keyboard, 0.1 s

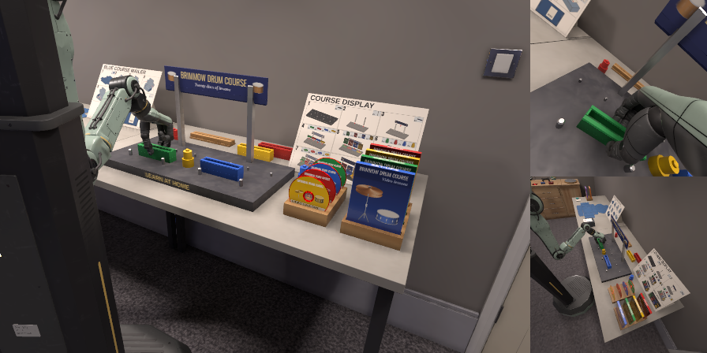R -374 422 1147, 1 100 0, 47 0 88, 35, tips 20 26 149, 31 80 150, 8 80 150, -14 48 80. Base. Camera 485, 2 41 91, 100 -4 0

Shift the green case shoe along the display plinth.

> x18 thumb 1 8 -2 index 0 -3 -1 middle 0 -3 -1 ring 0 0 -3
